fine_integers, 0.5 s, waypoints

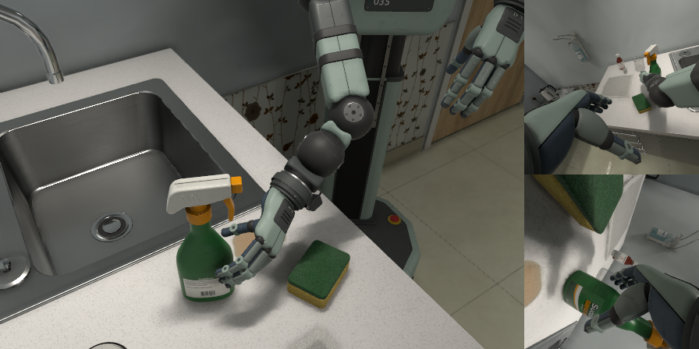R 700 -320 244, 11 -86 -50, 99 13 0, 77, tips 13 -6 104, 18 84 105, 3 85 105, -10 85 102. L 550 -12 444, -11 -38 -92, -96 27 0, 81, tips 13 10 103, 18 -89 104, 3 -89 105, -11 -90 102. Camera 1139 -255 788, -75 -3 -66, -4 100 0
70026,-32022,24363,14692,16657,-8406,7741,1276,-560,10440,1765,8388,10540,336,8494,10523,-1047,8497,10219,55023,-1155,44401,16840,-22297,3452,8060,1261,1028,10332,1775,-8898,10428,336,-8947,10526,-1056,-9014,10208

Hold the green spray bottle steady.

70211,-34795,23456,14604,16725,-8350,5955,1281,435,10440,1759,7409,10537,341,7545,10521,-1042,7536,10217,54964,-1118,44341,16839,-22291,3452,8060,1260,1026,10332,1776,-8897,10428,337,-8946,10526,-1057,-9014,10208
